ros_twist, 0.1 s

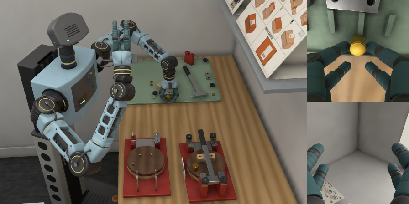R 350 -67 679, -25 61 75, 29 -70 66, 99, tips 19 -58 131, 19 58 131, -19 58 131, -19 -58 131. L 375 401 29, 4 -7 -100, 88 47 0, 22, tips 19 19 131, 19 -19 131, -19 -19 131, -19 20 131. Base. Camera 876 -1110 1282, -28 73 -63, 93 36 0

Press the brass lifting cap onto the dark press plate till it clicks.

right_twist: {linear: {x: 0.000, y: 0.000, z: 0.000}, angular: {x: 0.00, y: 0.00, z: 0.00}}
right_gripper: {position: 0.100}
right_thumb: {thumb_x: 0.000, thumb_y: 0.000, thumb_z: 0.000}
right_index: {index_x: 0.000, index_y: 0.000, index_z: 0.000}
right_middle: {middle_x: 0.000, middle_y: 0.000, middle_z: 0.000}
right_ring: {ring_x: 0.000, ring_y: 0.000, ring_z: 0.000}
left_twist: {linear: {x: 0.000, y: 0.000, z: 0.000}, angular: {x: 0.00, y: 0.00, z: 0.00}}
left_gripper: {position: 0.016}
left_thumb: {thumb_x: 0.000, thumb_y: -0.013, thumb_z: 0.000}
left_index: {index_x: 0.000, index_y: 0.000, index_z: 0.000}
left_middle: {middle_x: 0.000, middle_y: 0.016, middle_z: 0.000}
left_ring: {ring_x: 0.000, ring_y: -0.013, ring_z: 0.000}
cmd_vel: {linear: {x: 0.000, y: 0.000}, angular: {z: 0.00}}
